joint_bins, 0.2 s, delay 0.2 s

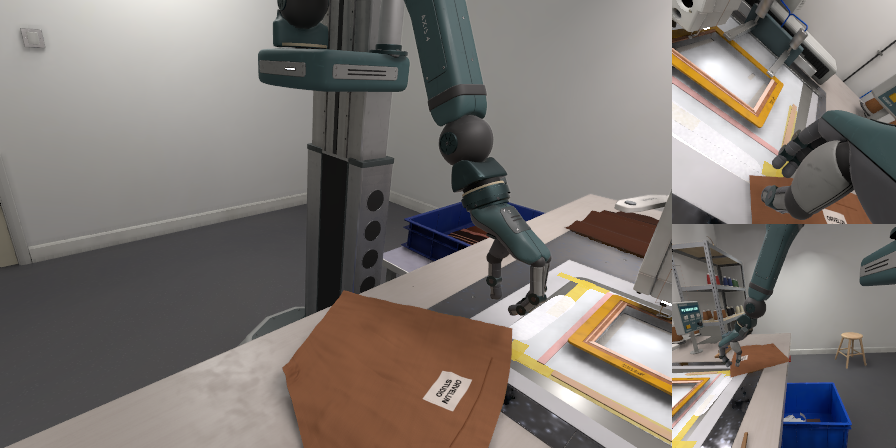R joints -85 72 80 -9 0, 101 644 840, 0 0 -100, 8 100 0, 21, tips 15 29 124, 21 65 126, 4 65 125. Torso joints 793. Camera 598 869 1142, -56 -73 -38, -80 59 5

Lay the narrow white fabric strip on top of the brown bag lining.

125 138 115 131 128 57 128 128 128 128 128 128 128 128 128 128
